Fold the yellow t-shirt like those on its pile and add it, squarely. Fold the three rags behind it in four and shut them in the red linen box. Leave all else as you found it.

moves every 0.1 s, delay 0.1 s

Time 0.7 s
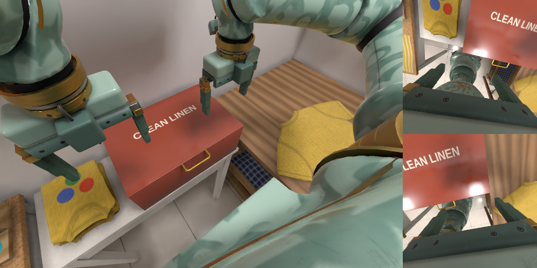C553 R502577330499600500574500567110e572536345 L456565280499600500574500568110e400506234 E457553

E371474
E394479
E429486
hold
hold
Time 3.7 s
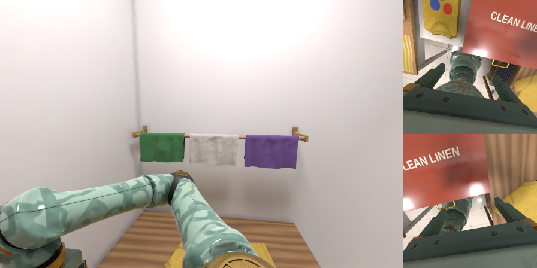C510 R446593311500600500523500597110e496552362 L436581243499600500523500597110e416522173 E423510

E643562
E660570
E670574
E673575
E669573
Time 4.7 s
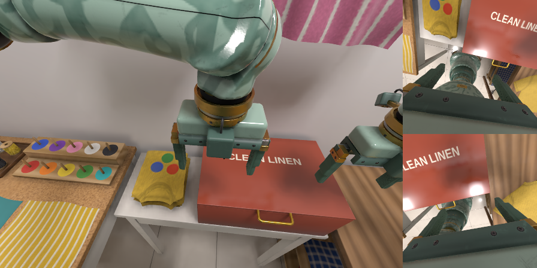C548 R581578285500600500598500479110e633537237 L513566294500600501598500479110e443507313 E512548

hold
hold
hold
hold
hold
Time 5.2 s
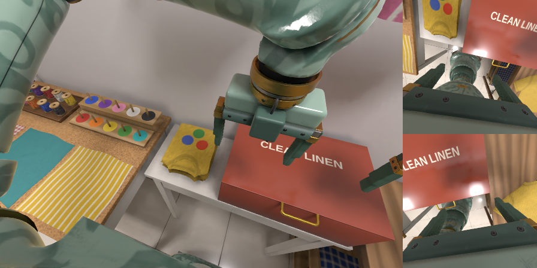C552 R588577274500600500594500465110e632536219 L522565292500600501594500466110e455506320 E520552

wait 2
E488502
E463505
E436509
E423511
E433510
hold
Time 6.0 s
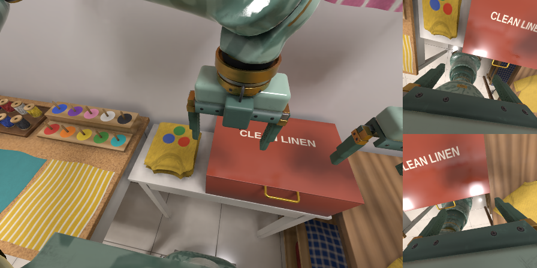C554 R575577295500600500599500489110e632535252 L507565296500600501599500489110e435505308 E506554

hold
hold
hold
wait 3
B500500499
B500500495
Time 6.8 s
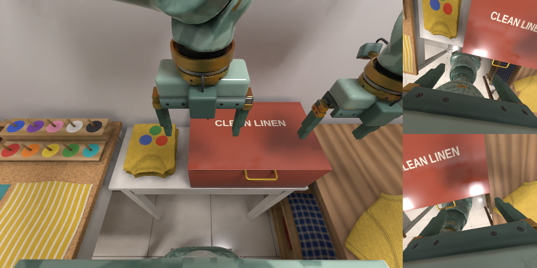C555 R568576302500600500600500499110e629535266 L500564297500600501600500500110e427505301 E500554

B500500488
B500500481
B500500474
B500500467
B500500460
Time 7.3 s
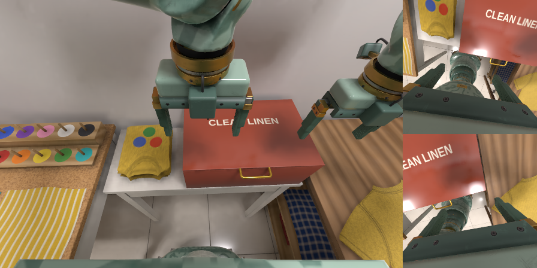C555 R568576302500600500600500499110e630535264 L500564297500600501600500500110e429505302 E500554

B500500454
B500500448
B500500443
B500500438
B500500433
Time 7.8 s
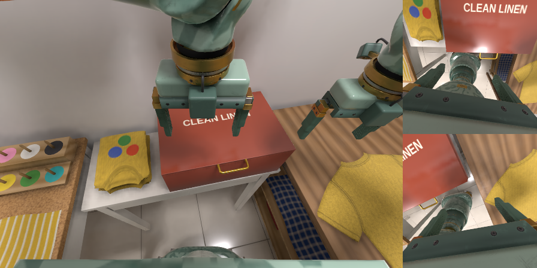C555 R568576302500600500600500499110e630535263 L500564297500600501600500500110e430505302 E500554

B500500428
B500500424
B500500421
B500500418
B500500415
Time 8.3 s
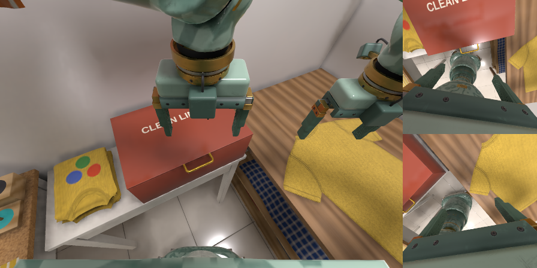C555 R568576302499600500600501499110e631535262 L500564297500600500600500500110e430505303 E500554

B500500413
B500500413
B500500413
B500500412
B500500412
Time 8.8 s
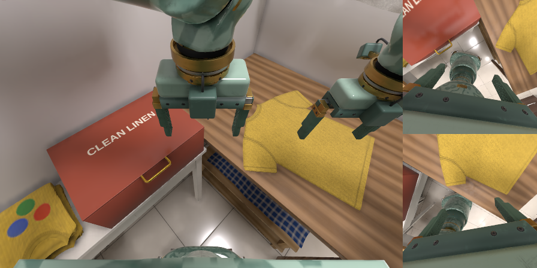C555 R568576302499600500600501499110e631535262 L500564297500600500600500500110e430505303 E500554

B500500412
B500500415
B500500417
B500500420
B500500422
